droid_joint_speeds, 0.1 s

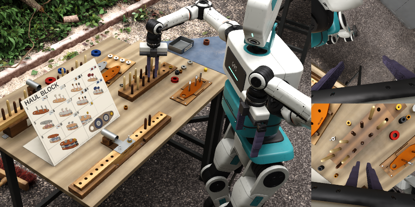R joints 75 83 -76 113 -92 89 130, 376 -412 124, 0 1 -100, -98 17 1, 22. L joints 30 110 13 140 -44 102 -129, 204 312 322, 0 0 -100, 0 100 0, 128. Torso joints 375. Base. Camera 783 1318 1319, -19 -77 -61, -98 21 5

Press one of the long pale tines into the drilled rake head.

[-0.12, 0.72, 0.04, -0.09, 0.12, -0.17, -0.80, 0.83, 0.00, 0.00, 0.00, 0.00, 0.00, 0.00, 0.00, 0.00, 0.000, 0.000, 0.000, 0.00]
